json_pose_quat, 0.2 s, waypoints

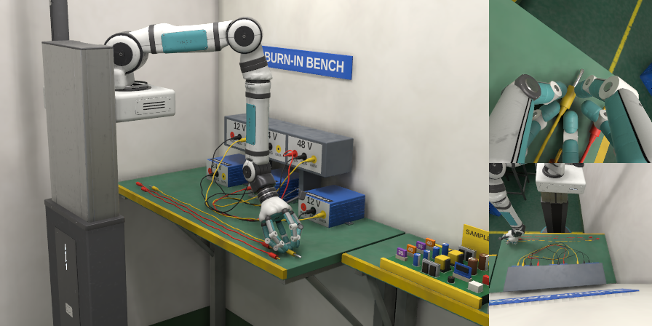R 347 -422 26, -3 -64 -77, -94 27 -20, 26, tips 0 -21 146, 20 -6 146, 12 17 146, -13 17 146, -20 -7 146. Base. Camera -895 -1759 752, 60 75 -25, 78 -62 1
{"arm": {"position": [0.347, -0.422, 0.026], "rotation": [0.205, 0.538, -0.771, 0.271], "gripper": 0.026, "thumb": [0.000, -0.021, 0.146], "index": [0.020, -0.006, 0.146], "middle": [0.012, 0.017, 0.146], "ring": [-0.013, 0.017, 0.146], "little": [-0.020, -0.007, 0.146]}, "base": [0.000, 0.000, 0.000]}

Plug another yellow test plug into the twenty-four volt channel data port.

{"arm": {"position": [0.347, -0.420, 0.021], "rotation": [0.205, 0.539, -0.771, 0.271], "gripper": 0.019, "thumb": [0.000, -0.016, 0.146], "index": [0.016, -0.005, 0.146], "middle": [0.009, 0.013, 0.146], "ring": [-0.010, 0.013, 0.146], "little": [-0.015, -0.005, 0.146]}}
